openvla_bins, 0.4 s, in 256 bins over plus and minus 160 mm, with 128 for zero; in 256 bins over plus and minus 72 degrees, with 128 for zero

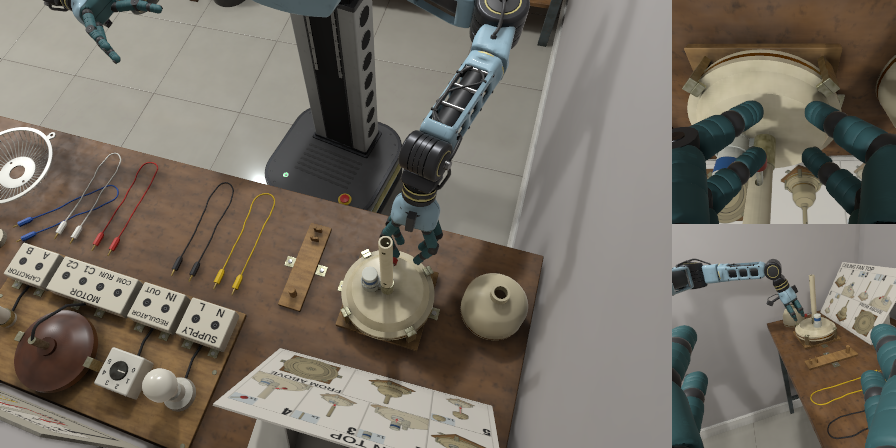R -397 -382 1021, 83 49 -26, -55 81 -20, 112, tips 19 -66 131, 19 66 131, -19 66 131, -19 -66 131. L 140 47 1009, -2 71 70, 94 26 -24, 27, tips 19 21 131, 19 -21 131, -19 -21 131, -19 21 131. Base. Camera 1852, -10 -45 -89

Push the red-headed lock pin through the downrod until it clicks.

128 126 128 128 128 128 255 128 128 128 128 128 128 128 128 128 128 128 128 123 138 122 128 128 127 61 128 128 128 128 128 128 128 128 128 128 128 128 128 128 128
